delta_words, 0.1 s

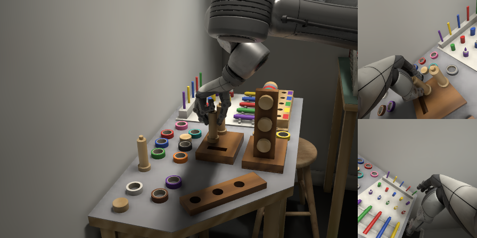R 207 313 1341, 0 100 0, -95 0 32, 104, tips 9 -10 133, 25 112 135, 7 113 135, -11 113 131. L 74 466 990, -1 100 0, 92 1 -40, 19, tips 15 -32 134, 26 -66 135, 7 -67 135, -11 -47 60. Base. Camera 558, -2 42 91, 100 5 0

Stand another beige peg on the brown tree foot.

R right 0 L down 1 near 1 tipleft 1 close 15t498492498i499504499m500505498r500501500 B500500500
